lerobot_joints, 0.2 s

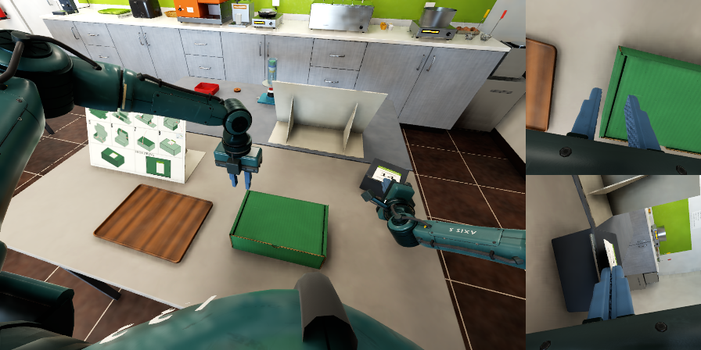R joints 71 40 -118 82 -26 -54 45, 640 -265 104, 97 -6 -24, 23 -8 97, 0. L joints 102 29 -124 89 102 -63 51, 501 163 154, 0 0 -100, -4 -100 0, 28. Torso joints 491. Base. Head 12 45. Camera 109 17 601, 69 15 -71, 21 -98 0
{"right_j1.pos": 70.6, "right_j2.pos": 39.7, "right_j3.pos": -117.8, "right_j4.pos": 82.0, "right_j5.pos": -26.2, "right_j6.pos": -54.4, "right_j7.pos": 45.0, "right_grip.pos": 0, "left_j1.pos": 102.4, "left_j2.pos": 29.4, "left_j3.pos": -123.9, "left_j4.pos": 89.1, "left_j5.pos": 102.3, "left_j6.pos": -62.8, "left_j7.pos": 51.3, "left_grip.pos": 26, "t1.pos": 491.1, "forward.pos": 0.0, "left.pos": 0.0, "turn_left.pos": 0.0, "pan.pos": 12.1, "tilt.pos": 45.0}

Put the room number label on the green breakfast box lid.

{"right_j1.pos": 74.0, "right_j2.pos": 43.1, "right_j3.pos": -117.6, "right_j4.pos": 90.4, "right_j5.pos": -23.4, "right_j6.pos": -56.8, "right_j7.pos": 40.3, "right_grip.pos": 0, "left_j1.pos": 102.4, "left_j2.pos": 29.5, "left_j3.pos": -123.9, "left_j4.pos": 89.2, "left_j5.pos": 102.3, "left_j6.pos": -62.8, "left_j7.pos": 51.4, "left_grip.pos": 26, "t1.pos": 491.5, "forward.pos": 0.1, "left.pos": 0.0, "turn_left.pos": 0.0, "pan.pos": 11.9, "tilt.pos": 44.9}
